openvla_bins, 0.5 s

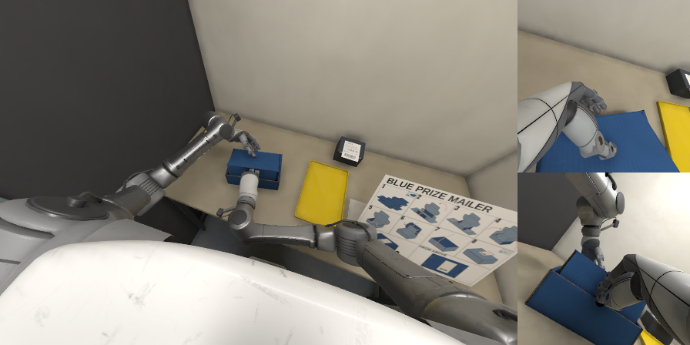R -37 23 730, 10 -14 99, 11 -98 -15, 0, tips 18 48 134, 25 55 136, 6 51 133, -11 55 131. L -15 -99 804, 64 72 26, -13 44 -89, 69, tips 12 -9 134, 25 -94 135, 6 -94 135, -12 -94 132. Base. Head 16 57. Camera 1498, 0 -55 -84

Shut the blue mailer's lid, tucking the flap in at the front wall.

126 136 119 128 128 128 0 128 128 128 128 128 128 128 128 128 128 128 128 127 133 129 160 133 126 171 128 128 128 128 128 128 128 128 128 128 128 128 128 128 128 128 128
